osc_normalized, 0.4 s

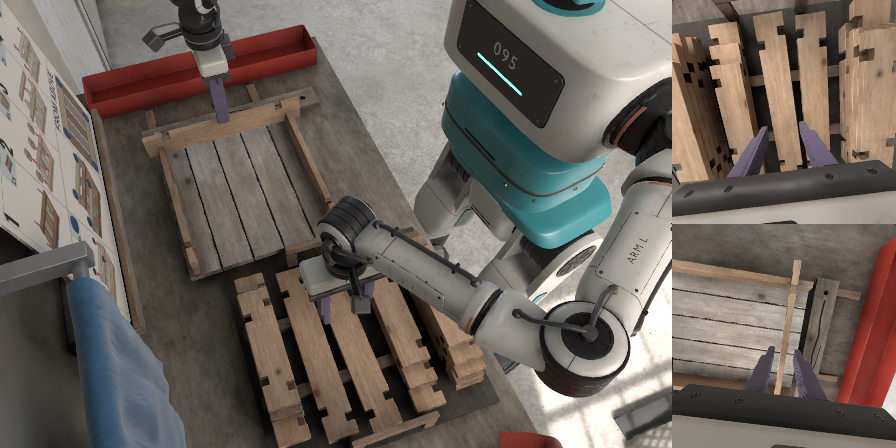R 472 -374 930, 1 0 -100, -14 -99 0, 34. L 456 94 865, 0 0 -100, 99 -16 0, 57. Base. Camera 658 411 1709, -27 -47 -84, -87 49 1

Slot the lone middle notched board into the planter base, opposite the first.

[0.000, 0.000, 0.000, 0.000, 0.000, 0.000, 0.46, 0.000, 0.003, -0.168, 0.000, -0.001, 0.007, 0.12, 0.000, 0.000, 0.000]
